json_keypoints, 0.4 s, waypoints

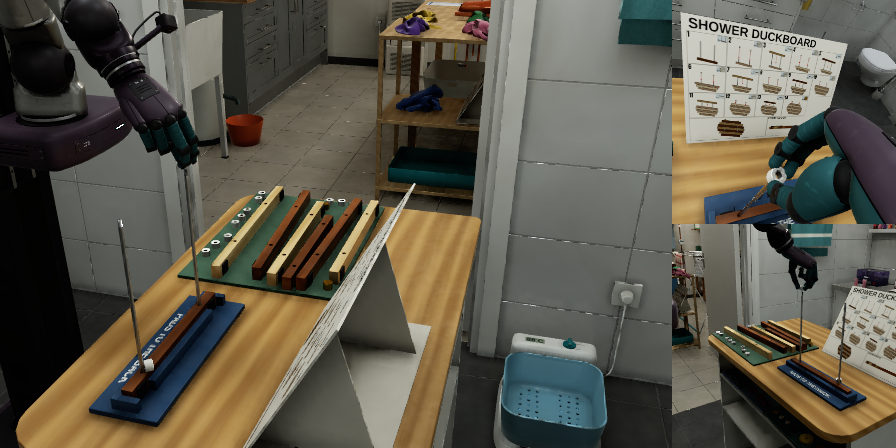R 494 -254 311, 14 22 -97, 83 -56 -1, 8, tips 15 35 124, 24 59 125, 6 58 125, -10 42 56, -22 42 51. Base. Camera 1011 -1160 689, -26 86 -44, 96 28 0
{"arm": {"points": [477.1, -280.0, 426.6, 482.1, -245.9, 310.8, 505.6, -261.8, 310.6], "thumb": [14.9, 35.1, 123.7], "index": [23.9, 59.1, 125.1], "middle": [6.0, 58.0, 124.6], "ring": [-9.7, 42.4, 56.2], "little": [-22.0, 42.0, 51.2]}, "base": [0.0, 0.0, 0.000]}

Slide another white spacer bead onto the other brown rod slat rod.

{"arm": {"points": [477.5, -280.0, 405.3, 486.1, -248.3, 289.5, 502.6, -259.5, 289.4], "thumb": [14.9, 46.1, 119.7], "index": [22.2, 50.9, 122.4], "middle": [6.0, 55.0, 123.6], "ring": [-10.7, 43.4, 55.2], "little": [-21.4, 41.2, 51.7]}, "base": [0.0, 0.1, 0.000]}
